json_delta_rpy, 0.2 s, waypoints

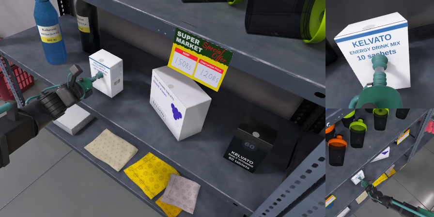R 430 680 97, 67 74 0, 74 -67 0, 0. Camera 501 29 612, 16 68 -72, 99 -13 10

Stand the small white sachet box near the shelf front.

{"arm": {"position": {"x": 0.1, "y": -35.1, "z": -5.0}, "rotation": {"roll": 0.0, "pitch": -0.1, "yaw": -2.7}}}
